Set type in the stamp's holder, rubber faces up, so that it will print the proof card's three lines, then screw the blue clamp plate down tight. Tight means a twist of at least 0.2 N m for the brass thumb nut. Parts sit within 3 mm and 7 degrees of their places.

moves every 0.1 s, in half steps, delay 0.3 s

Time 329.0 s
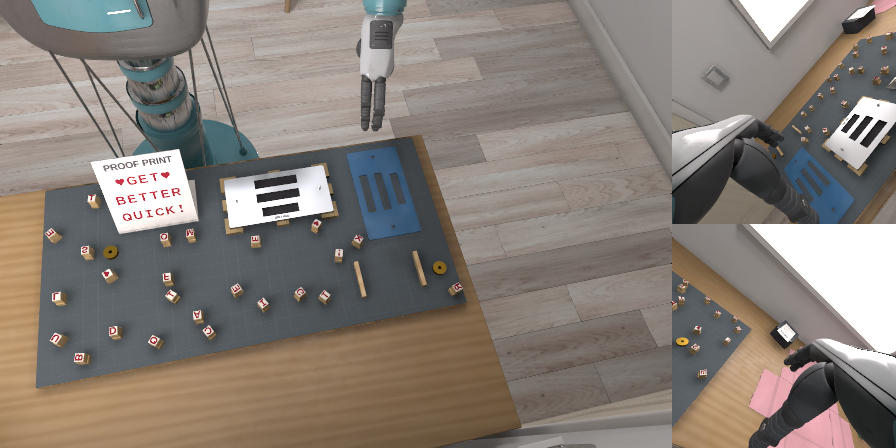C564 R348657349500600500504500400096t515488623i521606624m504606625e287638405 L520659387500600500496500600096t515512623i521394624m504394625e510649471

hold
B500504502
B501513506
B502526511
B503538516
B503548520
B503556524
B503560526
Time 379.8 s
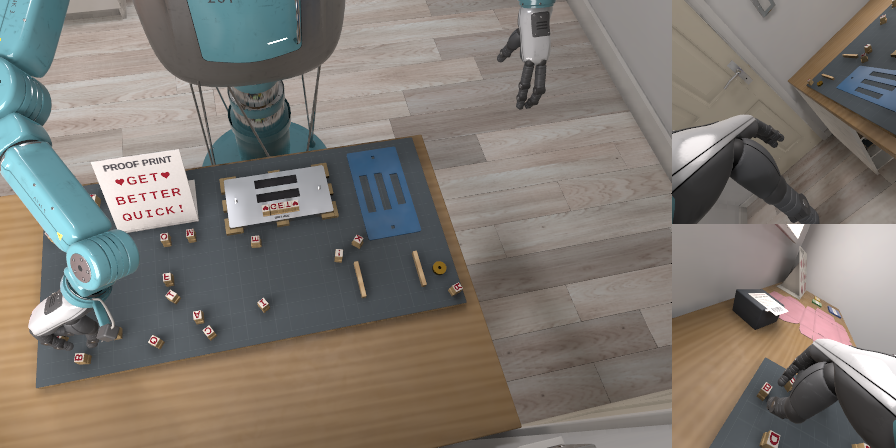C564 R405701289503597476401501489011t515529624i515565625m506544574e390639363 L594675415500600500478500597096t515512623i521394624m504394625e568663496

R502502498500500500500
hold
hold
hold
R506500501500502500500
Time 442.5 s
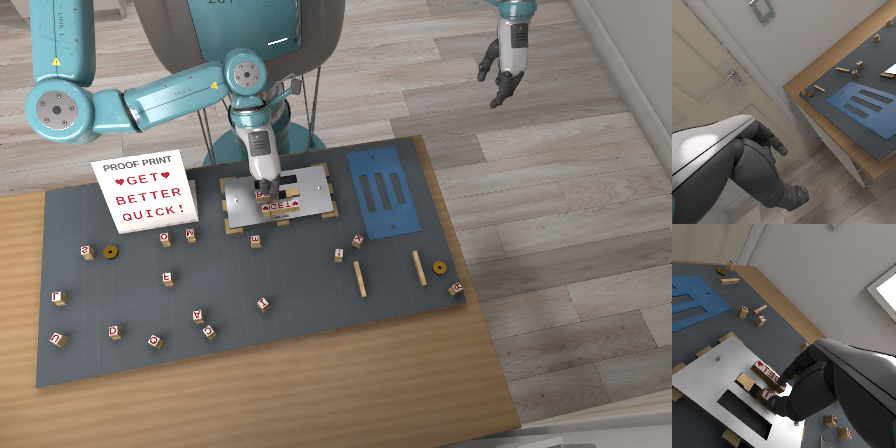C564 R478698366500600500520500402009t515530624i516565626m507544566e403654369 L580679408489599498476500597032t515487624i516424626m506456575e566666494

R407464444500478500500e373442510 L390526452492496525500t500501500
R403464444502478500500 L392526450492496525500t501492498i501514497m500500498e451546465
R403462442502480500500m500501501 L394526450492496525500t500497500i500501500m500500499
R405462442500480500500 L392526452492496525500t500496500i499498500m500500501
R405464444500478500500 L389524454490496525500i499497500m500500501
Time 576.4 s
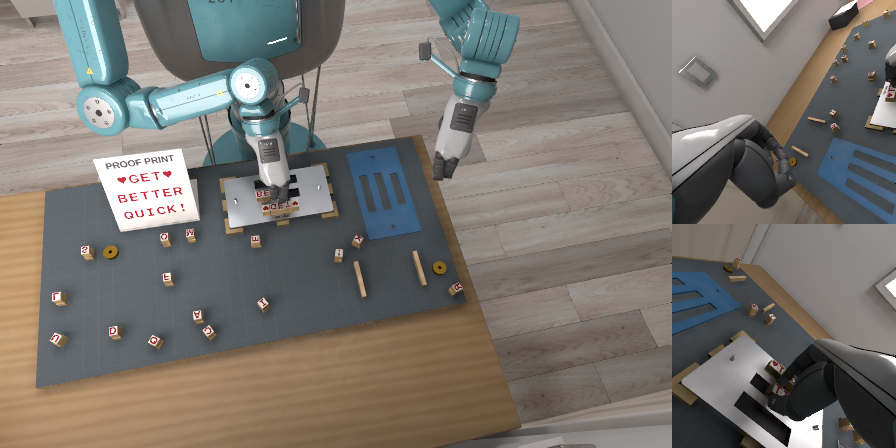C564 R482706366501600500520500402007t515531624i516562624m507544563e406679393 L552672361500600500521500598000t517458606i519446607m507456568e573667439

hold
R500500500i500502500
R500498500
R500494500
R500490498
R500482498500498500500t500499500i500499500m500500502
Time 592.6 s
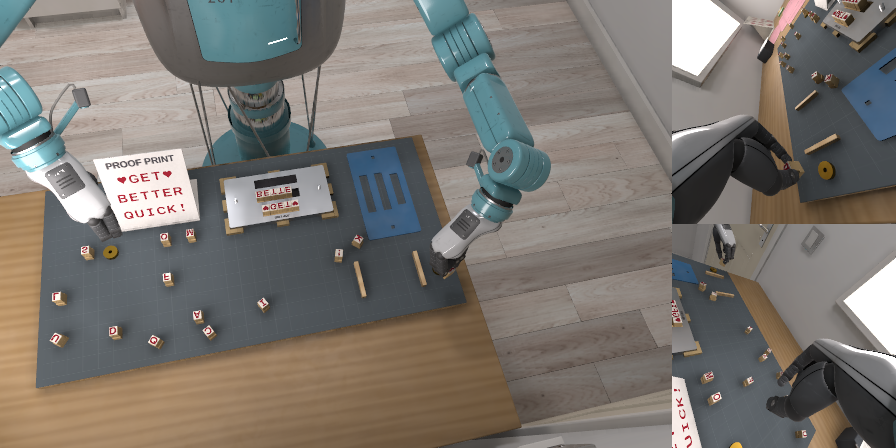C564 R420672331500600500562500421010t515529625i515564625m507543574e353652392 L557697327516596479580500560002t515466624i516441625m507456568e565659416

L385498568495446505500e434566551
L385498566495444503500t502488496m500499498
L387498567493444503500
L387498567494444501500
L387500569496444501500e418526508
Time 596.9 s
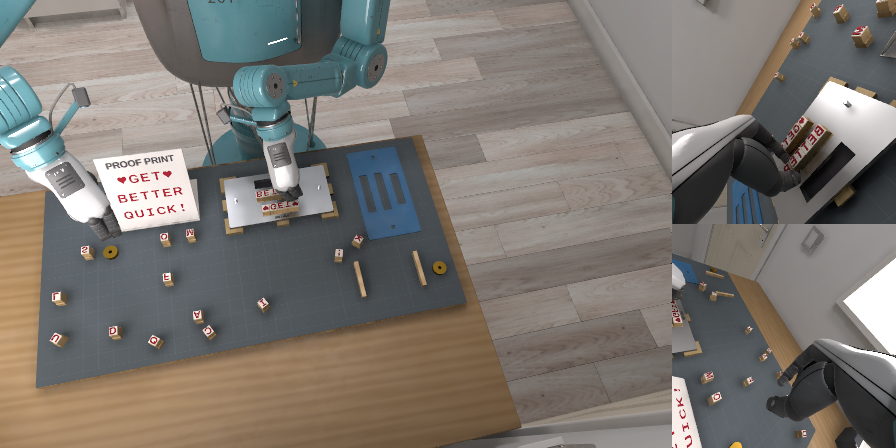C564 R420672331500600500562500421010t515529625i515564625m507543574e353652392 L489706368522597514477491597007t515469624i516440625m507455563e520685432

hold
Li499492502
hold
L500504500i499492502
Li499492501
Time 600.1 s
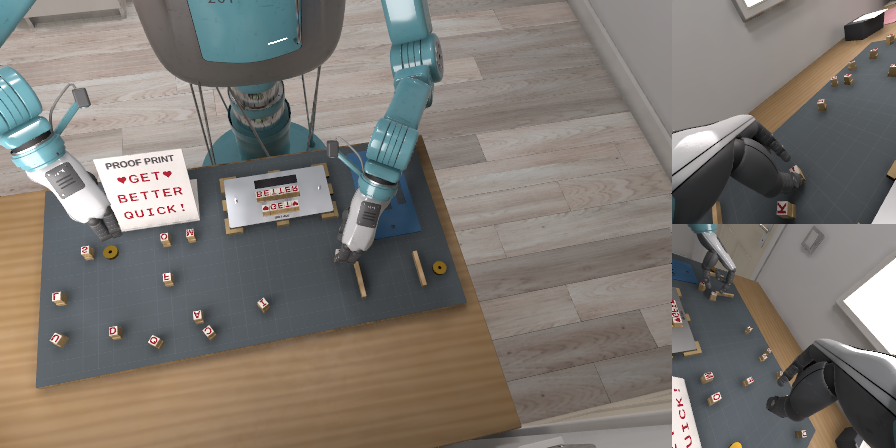C564 R420672331500600500562500421010t515529625i515564625m507543574e353652392 L512702335475597503508499600010t515471624i516435626m506457574e548676424

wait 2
L496502501
L493504503500502502500
L493508503
L498512500500500500500
L500516500
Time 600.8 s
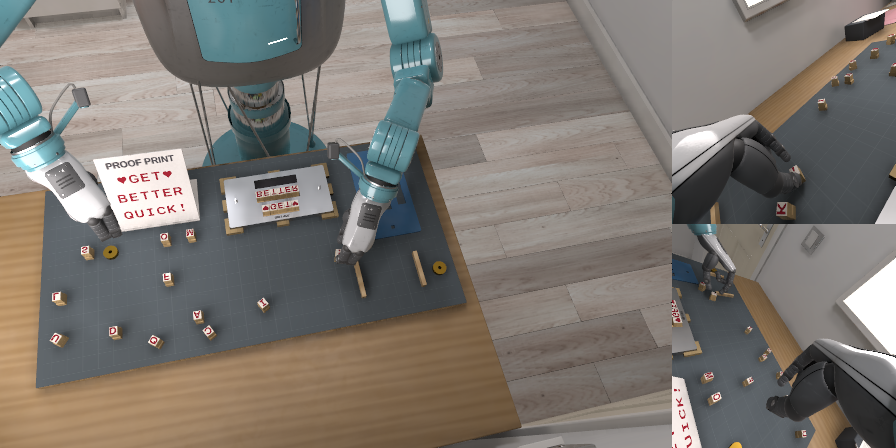C564 R420672331500600500562500421010t515529625i515564625m507543574e353652392 L512702335475597502508500600010t515471624i516435626m506457574e548676424

L500518500
L500516500
L500510500
hold
hold
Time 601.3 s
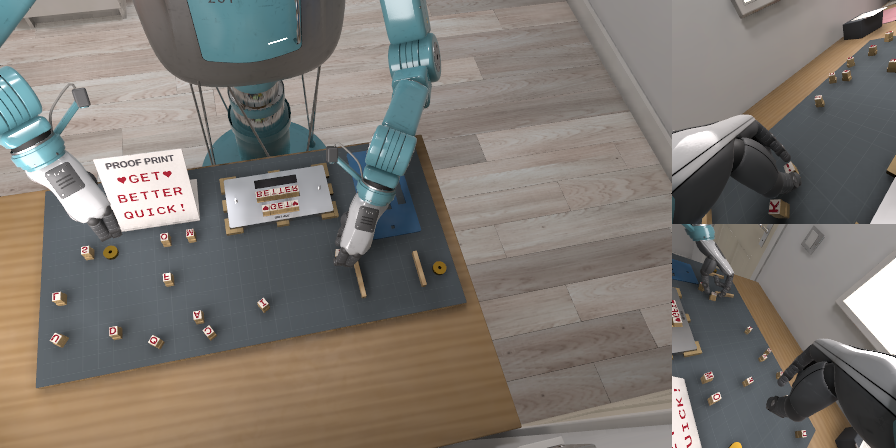C564 R420672331500600500562500421010t515529625i515564625m507543574e353652392 L511706335475597502508500600010t515471624i516435626m506457574e547677425

hold
Lt500495500i500507500
hold
Lt500495500
Lt500497499i501505498
Lt501493498i502509497m500500498
Lt501490497i502511496m500500497
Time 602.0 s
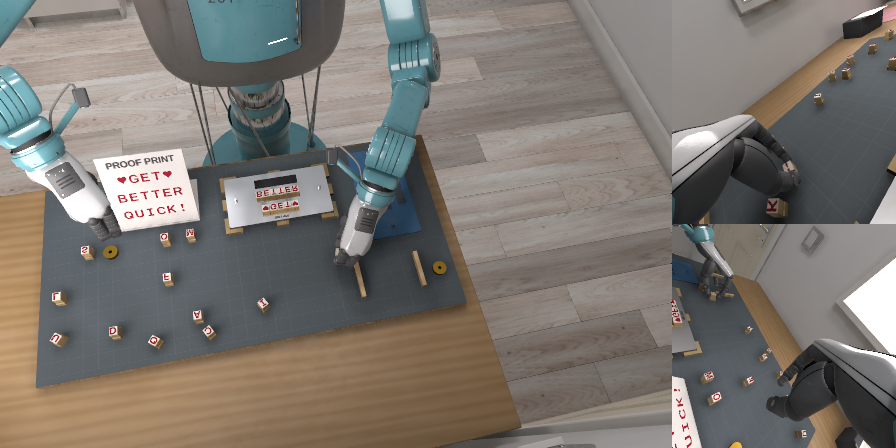C564 R420672331500600500562500421010t515529625i515564625m507543574e353652392 L511707335474597502508500600005t515468624i516439626m506457574e547677426

L500496500t501489496m500500497
L500488500t501487496i501512496m500500497
L500474500m500500497
L500460502m500500497
L490456515498498500500m500500497
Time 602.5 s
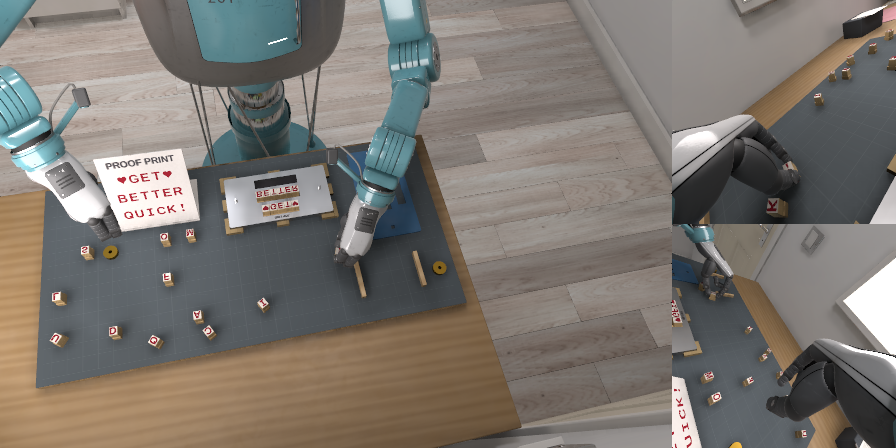C564 R420672331500600500562500421010t515529625i515564625m507543574e353652392 L511707335475597502508500600003t515467624i516441625m506456571e547677426

L476466537496492499500
L460480565494486499500t501489497i502512496m500500497
L444492591492482501500
L434500606492478501500
L431502611490478499500t501490497i502511496m500500497
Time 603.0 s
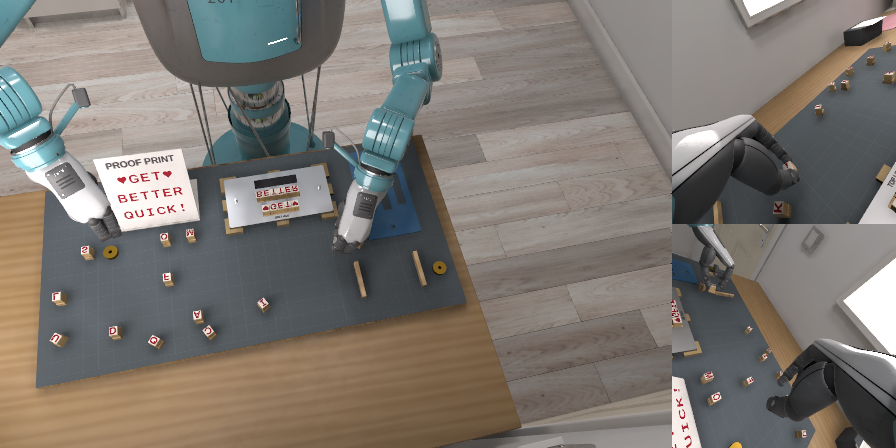C564 R420672331500600500562500421010t515529625i515564625m507543574e353652392 L509698339475597500505501600003t515466624i516441625m506456567e548678427

L434504606490478499500i502510497m500499498
L440508596492480499500t501491497m500499498
L453514574494484499500
L471524546496490499500i501510497
L487526522
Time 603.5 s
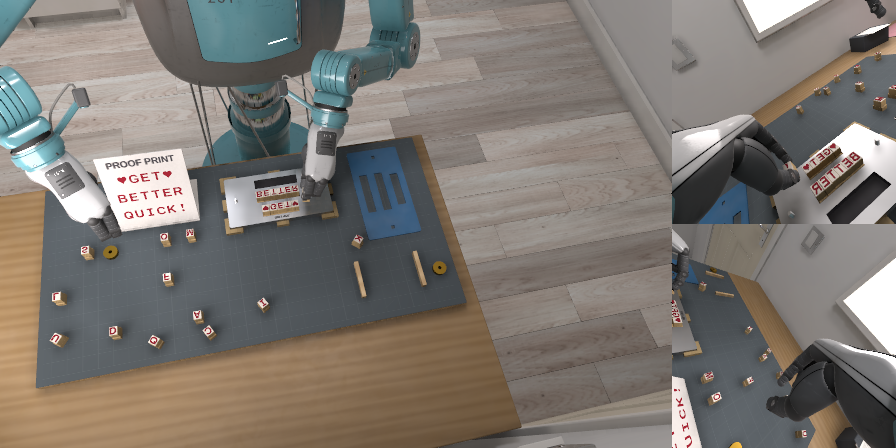C564 R420672331500600500562500421010t515529625i515564625m507543574e353652392 L493697365476596487487510599003t515467624i516442625m506456564e538688449

L497520508
L498512500
hold
hold
hold
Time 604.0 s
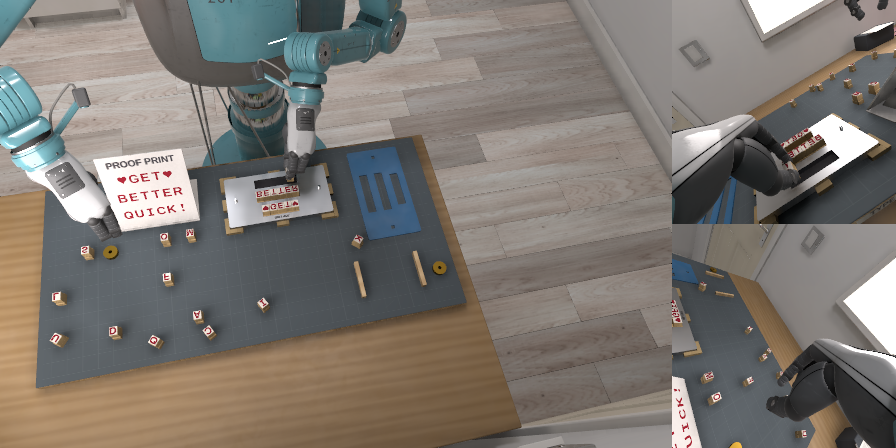C564 R420672331500600500562500421010t515529625i515564625m507543574e353652392 L486702376478596481479514597003t515467624i516441626m506455563e533690462

hold
Li501509497
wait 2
L502502500500498500500
L506502503500494500500
L506504503
L504506503
L502506502502500498500e507500497
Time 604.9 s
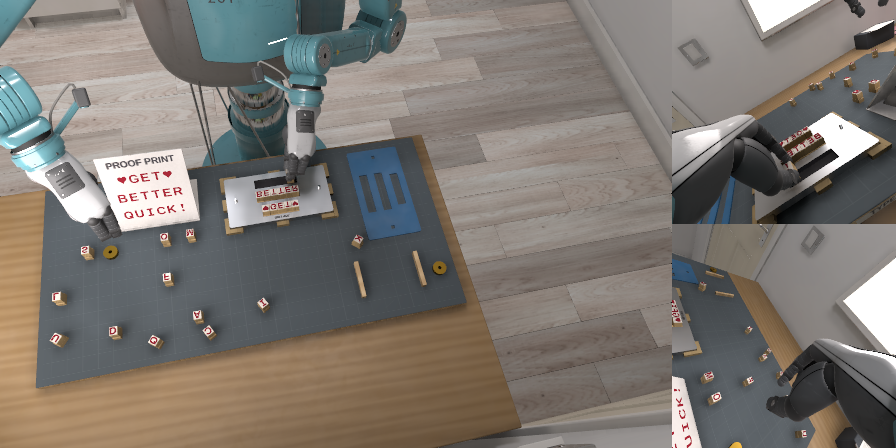C564 R420672331500600500562500421010t515529625i515564625m507543574e353652392 L487703376478596481478514597003t515467624i516441626m506455563e533690462

L501504504504500501500
L500504502508500501500
L503504496514498502500e504500474
L503506494516500504500
L503508494516500504500i502510496e513496467
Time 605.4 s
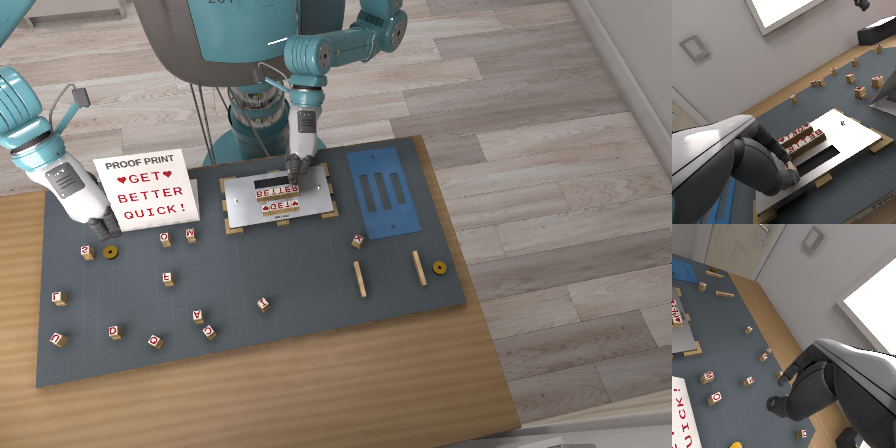C564 R420672331500600500562500421010t515529625i515564625m507543574e353652392 L487704376478596483476512596003t515467624i516441626m506455563e533690462

L503508496512500502500e512496475
L503506496t502490497i502511496e508498487
L502504498502500500500t502488497i502512496
hold
hold
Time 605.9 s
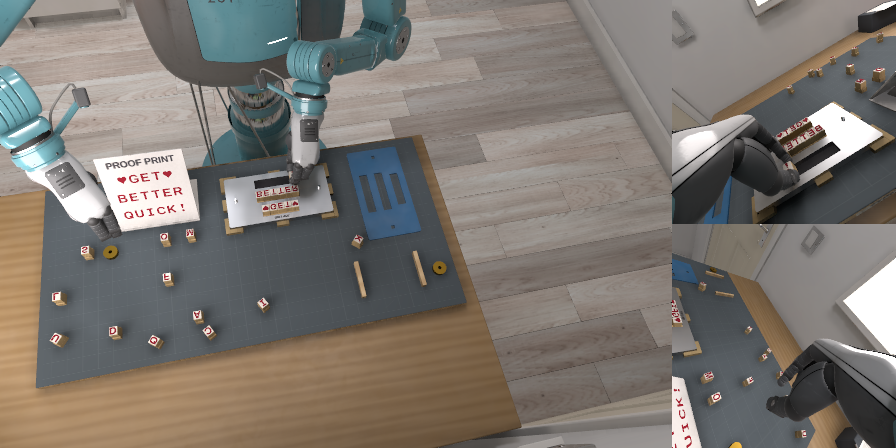C564 R420672331500600500562500421010t515529625i515564625m507543574e353652392 L488706376476597494476500597003t515467624i516441625m506455563e535689455

Lt501488496
hold
Lt501491497i501510497
Lt500497499i500503499
Lt500501500i500499500
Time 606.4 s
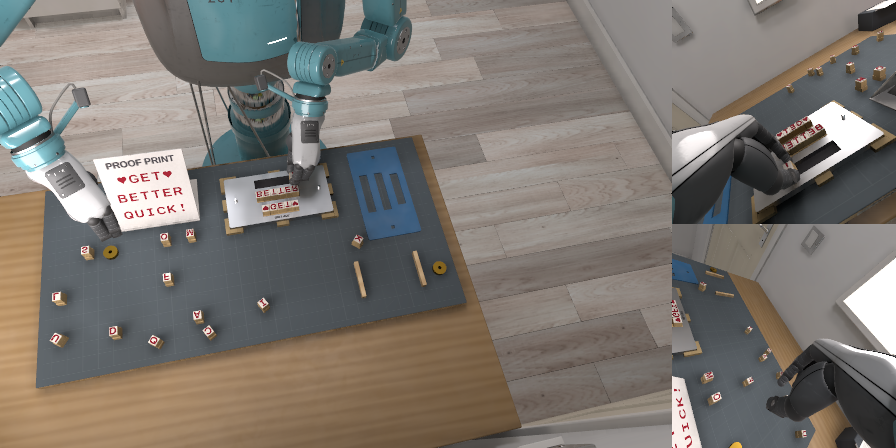C564 R420672331500600500562500421010t515529625i515564625m507543574e353652392 L488706376476597495476499597003t516466624i516441625m506455563e535689455

Lt500501500i500499500
Lt500502500i500498500
Lt500502500i500498500
Lt500503500i500497500
Li500496500
hold
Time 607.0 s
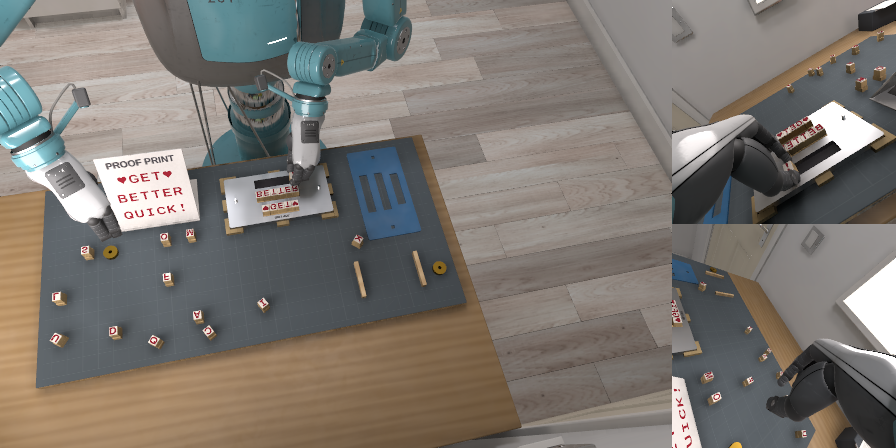C564 R420672331500600500562500421010t515529625i515564625m507543574e353652392 L488706376476597495476499597006t516468624i516439626m506455563e535689455

L500502500i499496500
hold
L500502500i499496500
hold
L502500500i500496501
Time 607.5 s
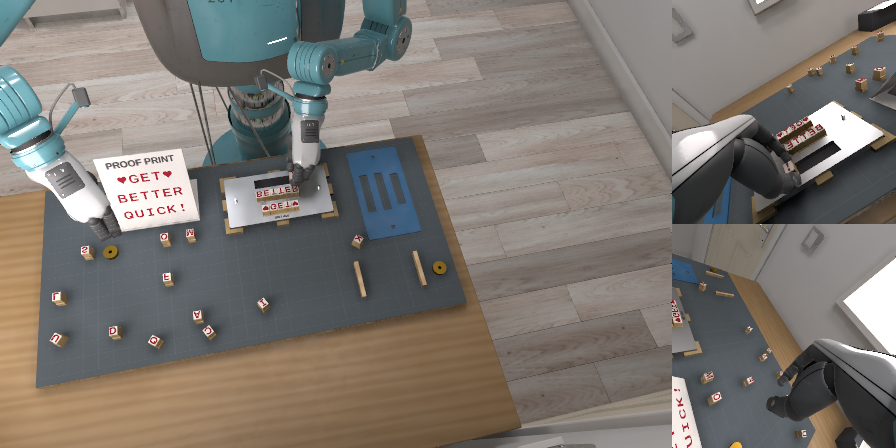C564 R420672331500600500562500421010t515529625i515564625m507543574e353652392 L488706376476597494476500597009t515471624i516438625m506455563e535689455

Li500496501
L500498500i500496501
L500496500
L500494498i499497501
L501488496
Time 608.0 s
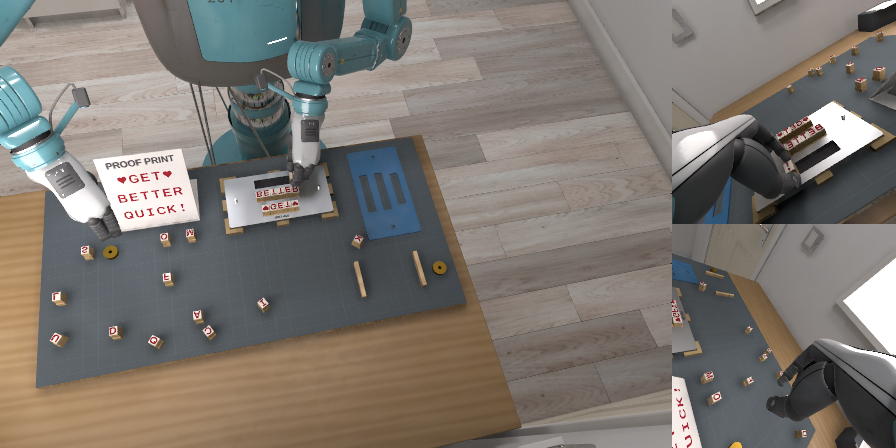C564 R420672331500600500562500421010t515529625i515564625m507543574e353652392 L488706376476597494476500597010t516471624i516436625m506455563e535689455

L503476492500498500500
L510468487500492498500e505496464
L531476468503476492500i500501500m500501503e508492447
L554486445504460488500m500501506e493492438
L571492427506448485500i500502499m500501504e475490432
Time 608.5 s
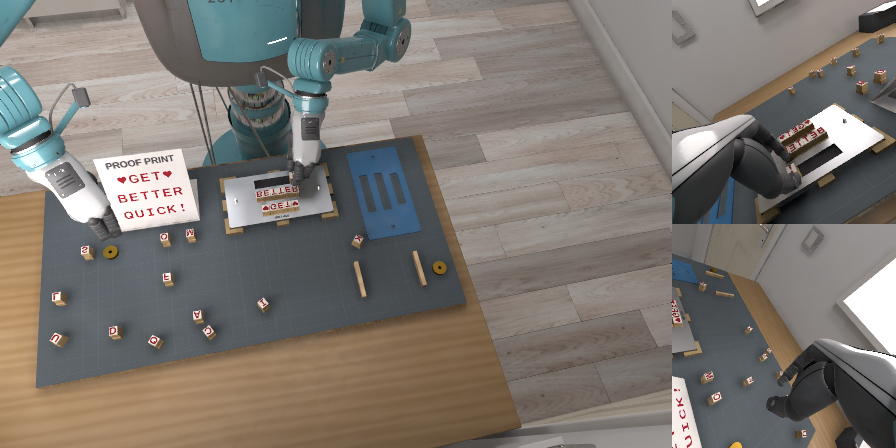C564 R420672331500600500562500421010t515529625i515564625m507543574e353652392 L489703375476597494475500597012t516471624i515433626m506455563e535689453

L581496417509440483500m500500507e469484423
L586500411512438484500i500501500e468474415
L583502413512438486500m500500505e470466411
L573506426512446488500
L557510442509458491500m500500502
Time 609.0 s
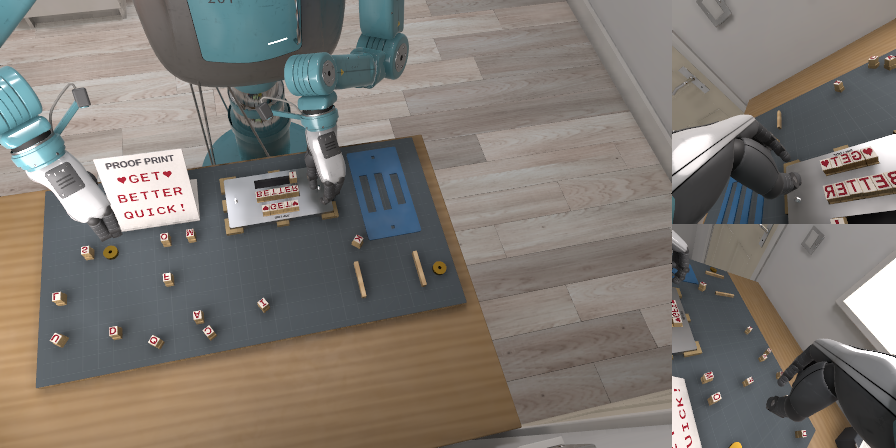C564 R420672331500600500562500421010t515529625i515564625m507543574e353652392 L504699360489599492442500581010t516471624i515435625m507456568e532686437

L533512466505476495500
L514510486501490496500
L507506495
hold
L500502500500500500500
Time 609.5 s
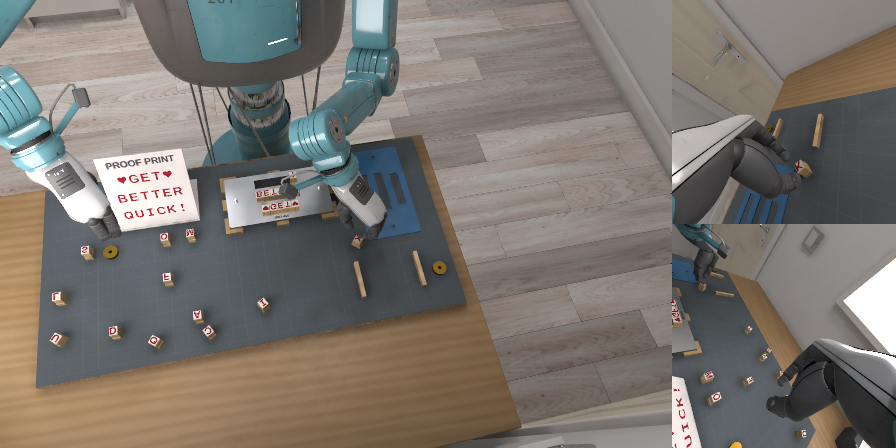C564 R420672331500600500562500421010t515529625i515564625m507543574e353652392 L520701344499600500414499550010t516471624i515435626m507457574e526679419

hold
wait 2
L495502495
L491504491
L493506493500502500500
L496510497
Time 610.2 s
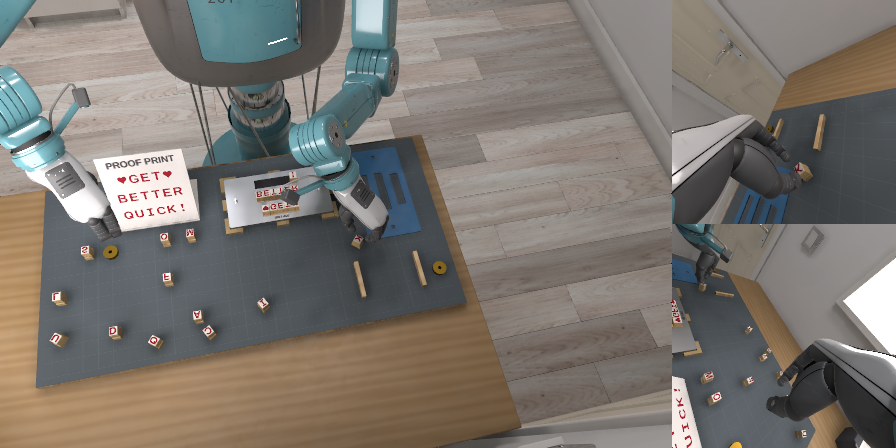C564 R420672331500600500562500421010t515529625i515564625m507543574e353652392 L521702343500600500413500549010t516471624i515435626m507456574e526678419

L500518500
L500520500
L500516500
L500510500
L500506500
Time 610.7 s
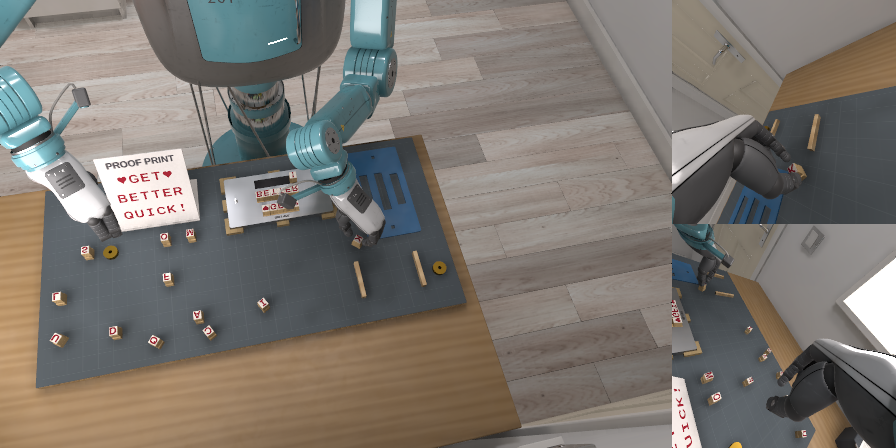C564 R420672331500600500562500421010t515529625i515564625m507543574e353652392 L520704342500600500413500550010t516471624i515435626m507456574e525678419

hold
hold
hold
Lt499496501i500506500
hold
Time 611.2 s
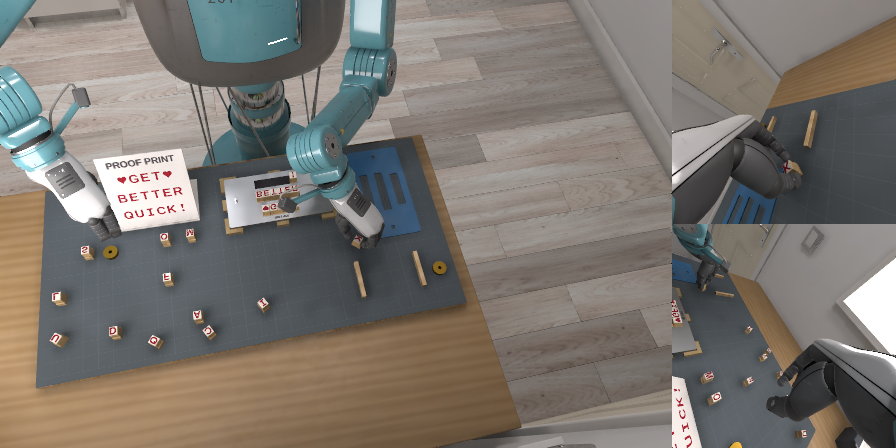C564 R420672331500600500562500421010t515529625i515564625m507543574e353652392 L520707342500600500413500550010t516471624i515435626m507456574e525679420

Lt499496500
Lt501496499i501504499
L500496500t501492498i501508498m500500498
L500486500t501489497i502512496m500500497
L500472500m500500497
L500460500m500500497
